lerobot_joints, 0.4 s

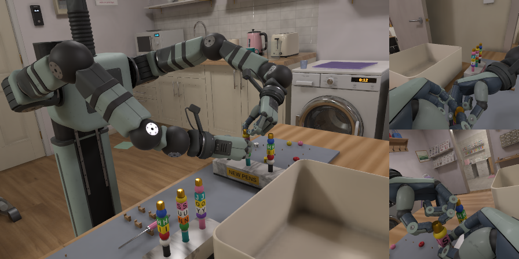R joints 112 -1 16 78 -40 14 29, 605 99 113, -10 92 -37, 99 11 0, 3, tips 13 26 104, 14 46 105, 6 38 52, -8 36 47. L joints 110 22 25 54 -42 -52 1, 602 101 143, -44 -55 -71, -79 62 0, 2, tips 17 -28 92, 15 -47 91, 6 -38 53, -8 -36 47. Torso joints 642. Base. Camera 1003 -509 410, -65 69 -32, 74 67 -8
{"right_j1.pos": 112.3, "right_j2.pos": -1.1, "right_j3.pos": 16.3, "right_j4.pos": 78.0, "right_j5.pos": -40.4, "right_j6.pos": 13.8, "right_j7.pos": 28.6, "right_grip.pos": 4, "right_thumb_x.pos": 12.6, "right_thumb_y.pos": 26.3, "right_thumb_z.pos": 104.0, "right_index_x.pos": 13.8, "right_index_y.pos": 45.7, "right_index_z.pos": 105.0, "right_middle_x.pos": 5.5, "right_middle_y.pos": 37.9, "right_middle_z.pos": 52.3, "right_ring_x.pos": -8.3, "right_ring_y.pos": 36.1, "right_ring_z.pos": 47.1, "left_j1.pos": 109.9, "left_j2.pos": 22.5, "left_j3.pos": 24.9, "left_j4.pos": 54.3, "left_j5.pos": -42.2, "left_j6.pos": -52.4, "left_j7.pos": 1.1, "left_grip.pos": 3, "left_thumb_x.pos": 17.3, "left_thumb_y.pos": -27.9, "left_thumb_z.pos": 91.7, "left_index_x.pos": 15.5, "left_index_y.pos": -47.5, "left_index_z.pos": 90.9, "left_middle_x.pos": 5.6, "left_middle_y.pos": -38.1, "left_middle_z.pos": 52.7, "left_ring_x.pos": -8.3, "left_ring_y.pos": -35.6, "left_ring_z.pos": 47.1, "t1.pos": 642.3, "forward.pos": 0.0, "left.pos": 0.0, "turn_left.pos": 0.0}

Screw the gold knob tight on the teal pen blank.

{"right_j1.pos": 112.0, "right_j2.pos": -1.3, "right_j3.pos": 16.4, "right_j4.pos": 77.3, "right_j5.pos": -40.2, "right_j6.pos": 13.6, "right_j7.pos": 28.7, "right_grip.pos": 0, "right_thumb_x.pos": 18.6, "right_thumb_y.pos": 66.7, "right_thumb_z.pos": 79.1, "right_index_x.pos": 21.7, "right_index_y.pos": 10.6, "right_index_z.pos": 79.9, "right_middle_x.pos": 5.5, "right_middle_y.pos": 37.9, "right_middle_z.pos": 52.2, "right_ring_x.pos": -8.3, "right_ring_y.pos": 36.2, "right_ring_z.pos": 47.2, "left_j1.pos": 109.8, "left_j2.pos": 22.3, "left_j3.pos": 25.3, "left_j4.pos": 54.3, "left_j5.pos": -42.0, "left_j6.pos": -52.6, "left_j7.pos": 1.6, "left_grip.pos": 5, "left_thumb_x.pos": 17.3, "left_thumb_y.pos": -26.9, "left_thumb_z.pos": 91.7, "left_index_x.pos": 15.5, "left_index_y.pos": -48.5, "left_index_z.pos": 91.0, "left_middle_x.pos": 5.6, "left_middle_y.pos": -38.2, "left_middle_z.pos": 52.6, "left_ring_x.pos": -8.2, "left_ring_y.pos": -35.6, "left_ring_z.pos": 47.1, "t1.pos": 642.3, "forward.pos": 0.0, "left.pos": 0.0, "turn_left.pos": 0.0}
